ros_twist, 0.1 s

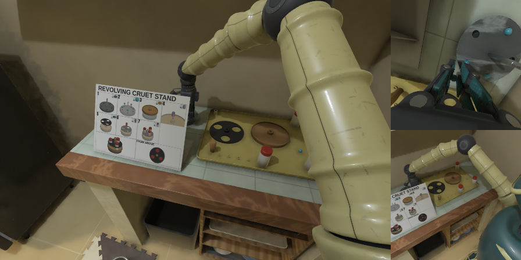R 884 -72 74, -1 0 -100, 94 -34 -1, 15. Base. Camera 135 -11 595, 77 -10 -64, -12 -99 0

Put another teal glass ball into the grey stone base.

twist: {linear: {x: 0.118, y: 0.188, z: -0.020}, angular: {x: 0.00, y: 0.00, z: 0.00}}
gripper: {position: 0.011}
cmd_vel: {linear: {x: 0.000, y: 0.000}, angular: {z: 0.00}}
